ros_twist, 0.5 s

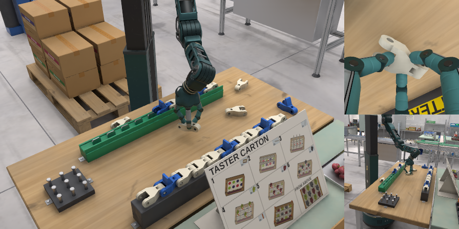R 161 -463 77, 4 -4 -100, 91 -41 5, 27, tips 0 -21 152, 19 11 152, -19 11 152. Base. Camera 262 -1548 921, -12 80 -59, 99 13 -4

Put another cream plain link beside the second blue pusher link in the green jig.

twist: {linear: {x: -0.106, y: 0.007, z: 0.045}, angular: {x: -0.01, y: 0.06, z: 0.70}}
gripper: {position: 0.012}
thumb: {thumb_x: 0.000, thumb_y: 0.000, thumb_z: 0.000}
index: {index_x: 0.000, index_y: 0.000, index_z: 0.000}
middle: {middle_x: 0.000, middle_y: 0.000, middle_z: 0.000}
cmd_vel: {linear: {x: 0.000, y: 0.000}, angular: {z: 0.000}}
